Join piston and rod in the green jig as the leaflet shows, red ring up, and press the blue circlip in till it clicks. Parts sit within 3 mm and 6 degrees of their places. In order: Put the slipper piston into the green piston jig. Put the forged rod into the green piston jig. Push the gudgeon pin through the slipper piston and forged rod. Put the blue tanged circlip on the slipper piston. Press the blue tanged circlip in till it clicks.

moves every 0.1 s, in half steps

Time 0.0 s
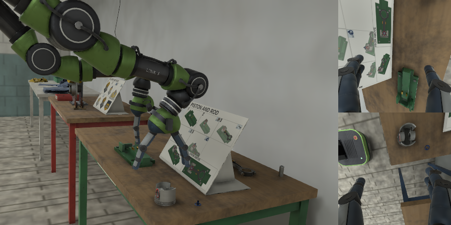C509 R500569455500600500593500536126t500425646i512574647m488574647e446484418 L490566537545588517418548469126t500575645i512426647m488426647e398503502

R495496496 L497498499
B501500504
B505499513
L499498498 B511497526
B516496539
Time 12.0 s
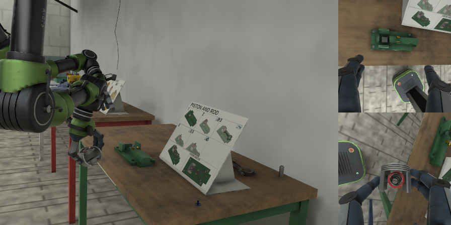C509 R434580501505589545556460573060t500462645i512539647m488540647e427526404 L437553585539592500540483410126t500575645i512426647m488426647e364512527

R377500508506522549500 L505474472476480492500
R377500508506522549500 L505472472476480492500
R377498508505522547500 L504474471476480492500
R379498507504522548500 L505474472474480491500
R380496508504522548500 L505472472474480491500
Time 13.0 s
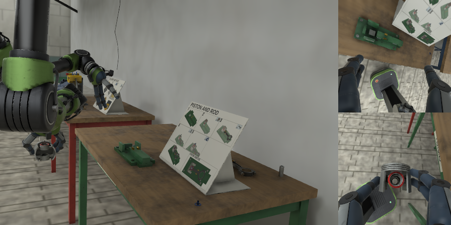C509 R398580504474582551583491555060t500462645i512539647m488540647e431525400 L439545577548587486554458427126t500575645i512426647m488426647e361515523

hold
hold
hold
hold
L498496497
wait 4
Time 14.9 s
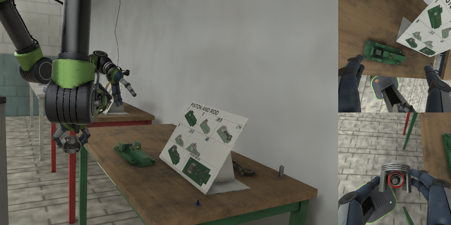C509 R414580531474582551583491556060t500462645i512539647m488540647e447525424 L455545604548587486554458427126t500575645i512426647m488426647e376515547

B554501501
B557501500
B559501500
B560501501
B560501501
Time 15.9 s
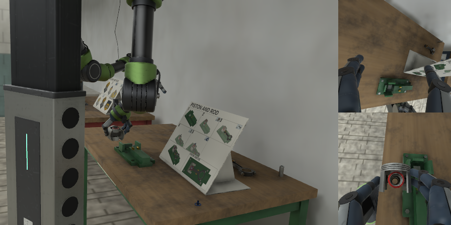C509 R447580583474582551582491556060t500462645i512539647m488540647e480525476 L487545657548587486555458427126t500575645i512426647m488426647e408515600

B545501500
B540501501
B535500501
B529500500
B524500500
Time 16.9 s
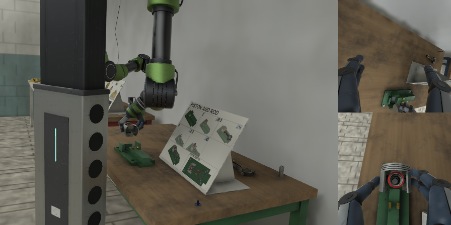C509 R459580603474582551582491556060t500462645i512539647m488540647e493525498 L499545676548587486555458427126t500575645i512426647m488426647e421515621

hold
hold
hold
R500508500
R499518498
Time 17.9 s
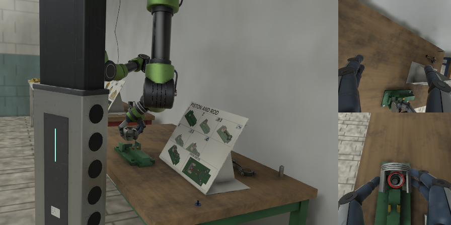C509 R459585603473582551582492557060t500462645i512539647m488540647e493525500 L499545676548587486555458427126t500575645i512426647m488426647e421515622

hold
hold
R502510496503502501500
R504522495507502503500
R506532494508504504500
R506532494509504503500
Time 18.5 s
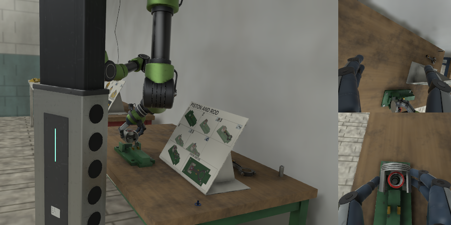C509 R459588603473580553583491556060t500462645i512539647m488540647e493525499 L499545676548587486555458427126t500575645i512426647m488426647e421515622

R504526495
R500520500
R498514501503500501500
R498510501
R499506498t500530492i500472493m500472493
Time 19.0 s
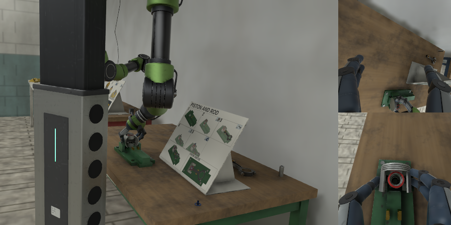C509 R460592603473578556583490554060t500462645i512539647m488540647e493525498 L499545676548587486555458427126t500575645i512426647m488426647e421515622

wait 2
R499500498t500523495i500479496m500479496
Rt500508499i500493499m500493499
Rt500499500i500501500m500501500
Rt500498500i500502500m500502500
R499500498t500497500i500503500m500503500
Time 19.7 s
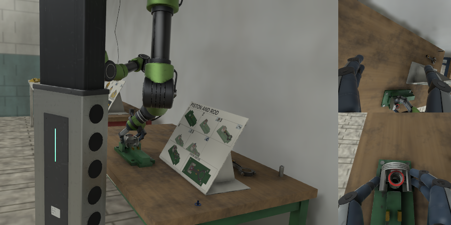C509 R460593603473578556583490554063t500461645i512540647m488541647e493525498 L499545676548587486555458427126t500575645i512426647m488426647e421515622

Rt500496500i500505500m500503500
Rt500491500i500506500m500506500
Rt500490501m500504500
Rt500491501
Rt500498500i500501500
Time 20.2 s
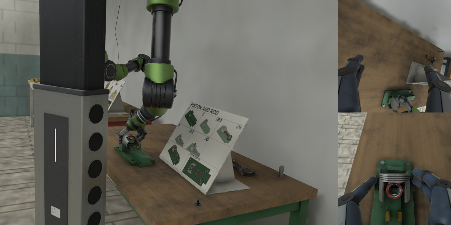C509 R460593603473578556583490554079t500450646i512547647m488547647e493525498 L499545676548587486555458427126t500575645i512426647m488426647e421515622

R499498498t500501500
R499488498t500502500
R501476497
R501462494
R502456489
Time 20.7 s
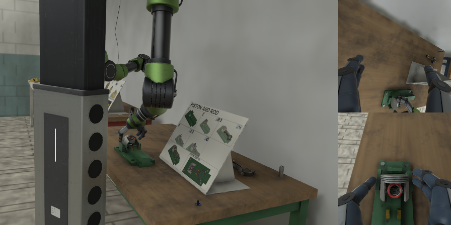C509 R460590603473578556583490554078t500451646i512547647m488547647e493525497 L499545676548587486555458427126t500575645i512426647m488426647e421515622

R504454488
R504460488
R502472492
R501486494
hold
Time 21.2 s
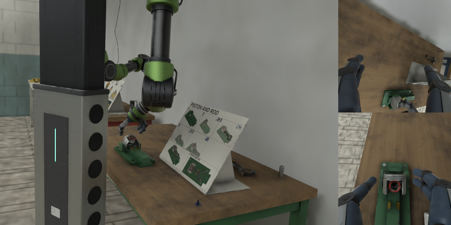C509 R460583601473578556583490554078t500452646i512547647m488547647e493524494 L499545676548587486555458427126t500575645i512426647m488426647e421515622

hold
hold
R515490487501500494500t500508500i500492500m500492500 L484514458506502508500t500492500i500509500m500509500
R534482475502498492500t500512500i500488500m500488500 L468530418510504515500t500488500i500512500m500512500
R548476463503496486500t500512500i500488500m500488500 L456542385513506523500t500489500i500511500m500511500
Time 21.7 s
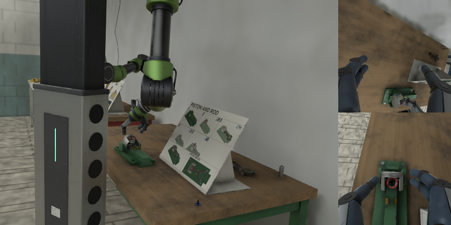C509 R464581600475579556583488555062t500460646i512539647m488539647e492523493 L496548669543590488556464425112t500566646i512436647m488436647e420518617

R553476457502496484500t500512500i500488500m500488500 L452542375514506524500t500489500i500511500m500511500
R554476459503496483500t500512500i500488500m500488500 L451542374514506524500t500489500i500511500m500511500
R555476460503496483500t500503499i500497499m500497499 L449544375514506524500t500489500i500511500m500511500
R555476463503496483500t500513497i500489498m500490498 L449544378514506524500t500489500i500511500m500511500
R555476463502496482500t500502500i500498500m500498500 L447542379514508524500t500489500i500511500m500511500
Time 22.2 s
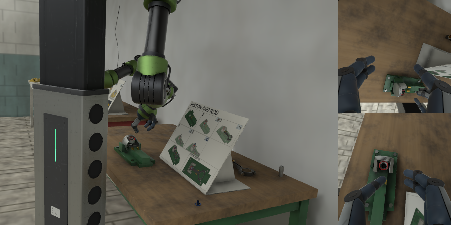C509 R476576591482580557579477557033t500475644i512525646m488526646e487520485 L486558644526596497557482420080t500549646i512452647m488452647e410526595

R555476463502496482500t500512497i500491498m500491498 L446540377514508524500t500489500i500511500m500511500
R554474461502496482500t500499501i500500501m500499501 L443540377514508524500i500505500m500505500
R555474463502496482500t500507498i500494499m500495499 L443540377514506524500t500498500
R555474463501496480500t500496502i500502501m500502501 L442542378516506523500t500493499i500506499m500506499
R554472466503496479500 L441544380516508523500t500483497i500514498m500514498
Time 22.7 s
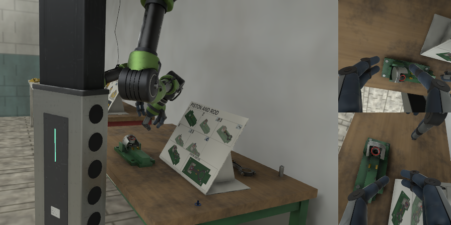C509 R486572585489581558574467559024t500480644i512521646m488522645e479518481 L475566621511599506555499417063t500540646i512460647m488460647e395528578

R555470468502496477500 L441546383517508525500t500496500i500503500m500503500
R555468470502494477500 L442548389519510528500t500506501i500496501m500496501
R556468472502494477500t500499500 L447550403523510530500i500493501m500493501
R557468474502494477500 L461542432520508525500
R555468478502494477500 L476530461514506517500
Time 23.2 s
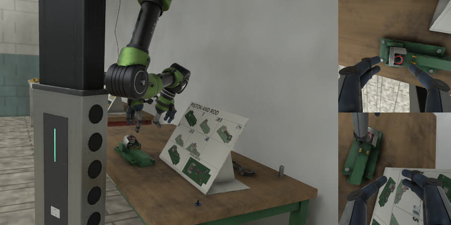C509 R499564578500580560564454561031t500475645i512524646m488524646e470515480 L463576599491597521547523415061t500540646i512461647m488461647e380526573

R539476483500496483500
hold
hold
hold
hold
hold
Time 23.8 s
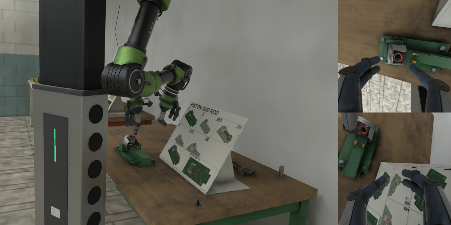C509 R503562576504580560561451562032t500475645i512524646m488524646e467515480 L462577598489597523546526415062t500540646i512461647m488461647e379525574

hold
L500500500
R499500503
hold
L500500500
R500500500
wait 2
L498516504
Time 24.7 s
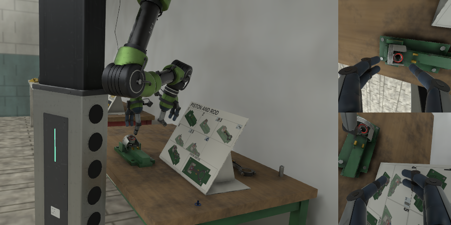C509 R503562577504580560561451562032t500475645i512524646m488524646e468515481 L463578598489597523546526415062t500540646i512461647m488461647e379525574

L497530507
L497540509
L497542509502500499500
L496540508
L496540508
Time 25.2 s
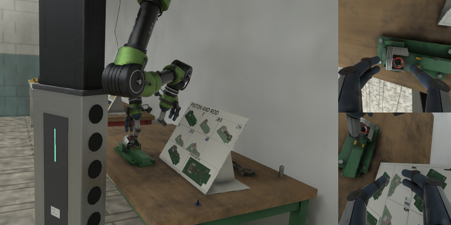C509 R503562577504580560561451562032t500475645i512524646m488524646e468515481 L462585600489597524546526415062t500540646i512461647m488461647e379525574

L496538508
L496536508
L498524504
L498512501
hold
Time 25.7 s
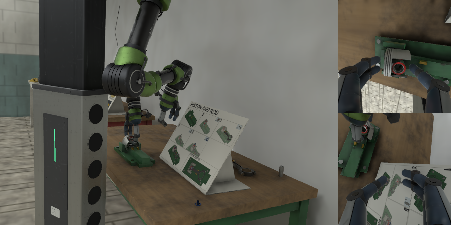C509 R503562577504580560561451562032t500475645i512524646m488524646e468515481 L461591601489597524546526415062t500540646i512461647m488461647e379525573

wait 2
Lt500492500i500508500m500508500
Lt500488500i500512500m500512500
Lt500488500i500512500m500512500
Lt500487500i500512500m500512500
Lt500496499i500502499m500502499
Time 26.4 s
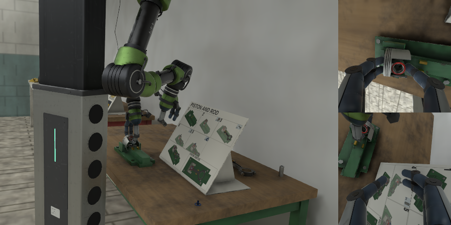C509 R503562577504580560561451562032t500475645i512524646m488524646e468515481 L461591601489597524546526415041t500530647i512472647m488471647e379525573

Lt500485495i500510497m500510497
Lt500474489i500519493m500519493
Lt500469486i500524492m500524492
L500496500t500471488
L500490500t500471488i500526491m500527491
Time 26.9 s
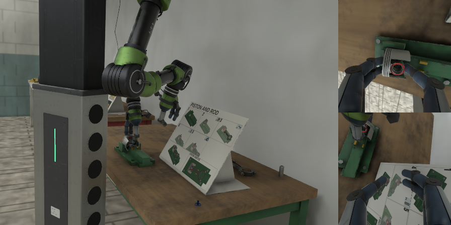C509 R503562577504580560561451562032t500475645i512524646m488524646e468515481 L461591601489597524546526415038t500527645i512472647m488471647e379525573

L500484500
L500482500
L499484498
L499488498
hold
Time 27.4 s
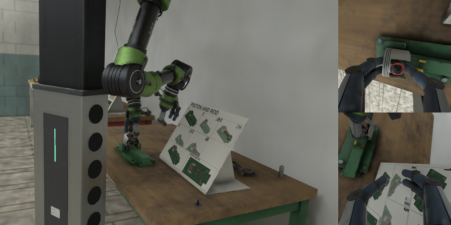C509 R503562577504580560561451562032t500475645i512524646m488524646e468515481 L461588601489597524546526415038t500527645i512472647m488471647e379525573

L500496500
hold
hold
L497498507491500497500
L493498514483498492500
L492498520475498488500
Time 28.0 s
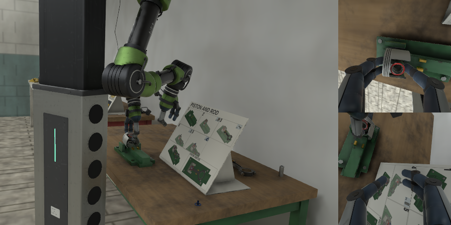C509 R503562577504580560561451562032t500475645i512524646m488524646e468515481 L461588602490598520547522414038t500527645i512472647m488471647e379525572

L490498521473498489500
L491500518476498490500
L493504514483498492500
L496510508489500495500
L497512502494500499500
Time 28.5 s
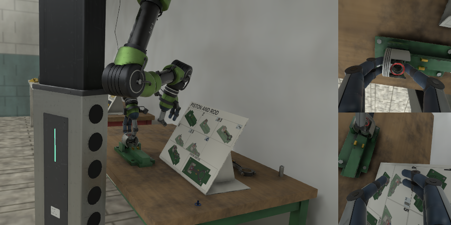C509 R503562577504580560561451562032t500475645i512524646m488524646e468515481 L460589605497600504549505413038t500527645i512472647m488471647e382526569

L498514501
L497514499
hold
L500504500
hold
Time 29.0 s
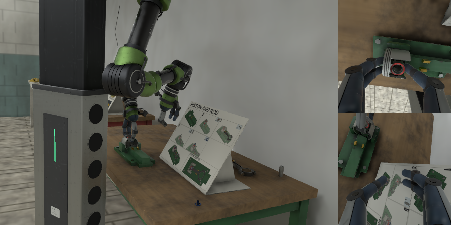C509 R503562577504580560561451562032t500475645i512524646m488524646e468515481 L459592605497600503549504413038t500527645i512472647m488471647e383526569

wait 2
L499500498t500478492i500520494m500521494
Lt500492498i500507498m500507498
Lt500501500i500499500m500499500
Lt500502500i500498500m500498500
Lt500503500i500497500m500497500
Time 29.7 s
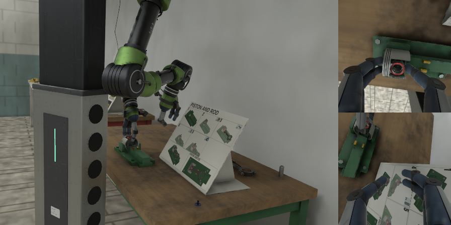C509 R503562577504580560561451562032t500475645i512524646m488524646e468515481 L459592605497600503549504413043t500529645i512470647m488469647e383526569

Lt500503500i500496500m500496500
Lt500510500i500491500m500491500
Li500493500m500493500
Lm500496500
hold
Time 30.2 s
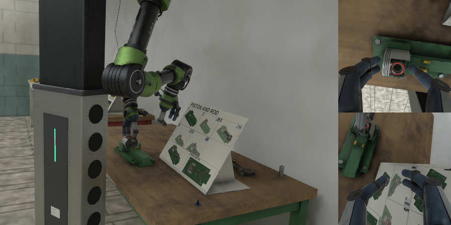C509 R503562577504580560561451562032t500475645i512524646m488524646e468515481 L459592605497600503549504413061t500539645i512461647m488461647e383526569

L500498500t500501501
L500488500
L500474500
L500460500
L499450498
L499452498
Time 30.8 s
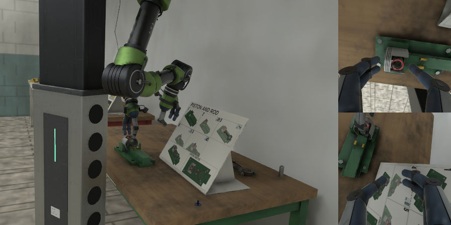C509 R503562577504580560561451562032t500475645i512524646m488524646e468515481 L460586605497600503549504413061t500540646i512461647m488461647e382526569

L499458498
L500472500
hold
hold
hold
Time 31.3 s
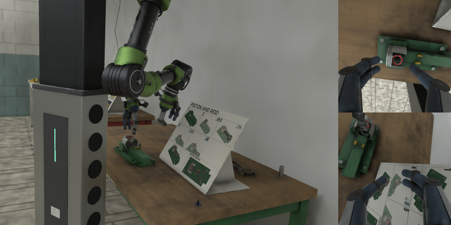C509 R503562577504580560561451562032t500475645i512524646m488524646e468515481 L460581605497600503549504413061t500540646i512461647m488461647e382526569

hold
R499496498 L499494498
R499482498e497482499 L499482498e500482500
R500464500e497464499 L499464498e500464500
R500448500e498448501 L500450500e500450500
R500446500e498444501 L500446500e500444500
